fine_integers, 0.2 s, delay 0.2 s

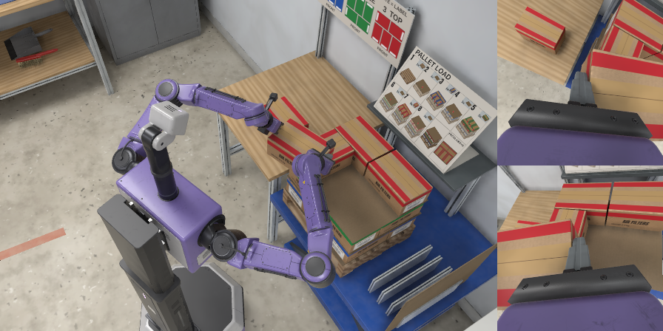R 564 -272 388, 79 6 -62, 5 -100 -4, 0. L 563 -43 386, 61 -6 -79, -4 -100 5, 0. Base. Camera -368 -750 1705, 44 41 -80, 67 -74 -2
56380,-27205,38786,-27725,-380,-13486,0,56326,-4287,38633,29156,-313,10013,0,0,0,0

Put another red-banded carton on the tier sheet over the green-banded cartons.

56239,-26708,38925,-27680,-442,-13493,0,56085,-4812,38787,29106,-367,10037,48,1,0,-434
